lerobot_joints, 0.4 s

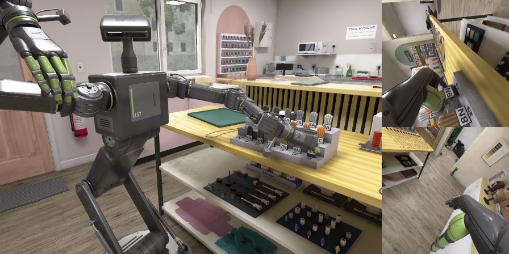R joints 56 107 -7 114 109 -94 21, 290 -424 351, 0 0 -100, 100 0 0, 96, tips 15 -12 123, 21 106 124, 4 106 125, -13 107 122, -28 104 102. L joints 77 31 -88 74 14 -78 25, 674 314 64, 17 83 -54, -98 20 -1, 15, tips 15 -27 124, 15 -68 125, 7 -45 62, -10 -43 56, -22 -41 51. Torso joints 391. Base. Camera 812 -661 421, -57 77 -28, 81 59 -2
{"right_j1.pos": 55.5, "right_j2.pos": 106.7, "right_j3.pos": -7.1, "right_j4.pos": 113.8, "right_j5.pos": 109.4, "right_j6.pos": -94.4, "right_j7.pos": 20.8, "right_grip.pos": 100, "right_thumb_x.pos": 14.9, "right_thumb_y.pos": -12.0, "right_thumb_z.pos": 123.1, "right_index_x.pos": 21.1, "right_index_y.pos": 105.6, "right_index_z.pos": 124.2, "right_middle_x.pos": 3.9, "right_middle_y.pos": 106.3, "right_middle_z.pos": 125.3, "right_ring_x.pos": -12.5, "right_ring_y.pos": 106.7, "right_ring_z.pos": 121.6, "right_little_x.pos": -28.2, "right_little_y.pos": 104.4, "right_little_z.pos": 102.2, "left_j1.pos": 76.7, "left_j2.pos": 31.1, "left_j3.pos": -88.2, "left_j4.pos": 73.8, "left_j5.pos": 14.3, "left_j6.pos": -77.6, "left_j7.pos": 24.6, "left_grip.pos": 15, "left_thumb_x.pos": 14.6, "left_thumb_y.pos": -26.7, "left_thumb_z.pos": 124.0, "left_index_x.pos": 14.9, "left_index_y.pos": -67.7, "left_index_z.pos": 125.2, "left_middle_x.pos": 6.6, "left_middle_y.pos": -44.8, "left_middle_z.pos": 62.5, "left_ring_x.pos": -9.9, "left_ring_y.pos": -43.1, "left_ring_z.pos": 55.6, "left_little_x.pos": -21.6, "left_little_y.pos": -41.4, "left_little_z.pos": 51.2, "t1.pos": 391.2, "forward.pos": 0.0, "left.pos": 0.0, "turn_left.pos": 0.0}

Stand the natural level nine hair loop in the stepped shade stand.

{"right_j1.pos": 55.5, "right_j2.pos": 106.7, "right_j3.pos": -7.1, "right_j4.pos": 113.8, "right_j5.pos": 109.4, "right_j6.pos": -94.4, "right_j7.pos": 20.8, "right_grip.pos": 100, "right_thumb_x.pos": 14.9, "right_thumb_y.pos": -12.0, "right_thumb_z.pos": 123.1, "right_index_x.pos": 21.1, "right_index_y.pos": 105.6, "right_index_z.pos": 124.3, "right_middle_x.pos": 3.9, "right_middle_y.pos": 106.3, "right_middle_z.pos": 125.3, "right_ring_x.pos": -12.6, "right_ring_y.pos": 106.7, "right_ring_z.pos": 121.6, "right_little_x.pos": -28.2, "right_little_y.pos": 104.3, "right_little_z.pos": 102.2, "left_j1.pos": 75.7, "left_j2.pos": 30.8, "left_j3.pos": -88.4, "left_j4.pos": 73.0, "left_j5.pos": 13.5, "left_j6.pos": -76.8, "left_j7.pos": 25.4, "left_grip.pos": 0, "left_thumb_x.pos": 16.2, "left_thumb_y.pos": -38.2, "left_thumb_z.pos": 121.3, "left_index_x.pos": 16.3, "left_index_y.pos": -55.8, "left_index_z.pos": 122.2, "left_middle_x.pos": 6.6, "left_middle_y.pos": -44.8, "left_middle_z.pos": 62.4, "left_ring_x.pos": -10.0, "left_ring_y.pos": -43.4, "left_ring_z.pos": 55.3, "left_little_x.pos": -20.9, "left_little_y.pos": -40.6, "left_little_z.pos": 51.8, "t1.pos": 391.2, "forward.pos": 0.0, "left.pos": 0.0, "turn_left.pos": 0.0}
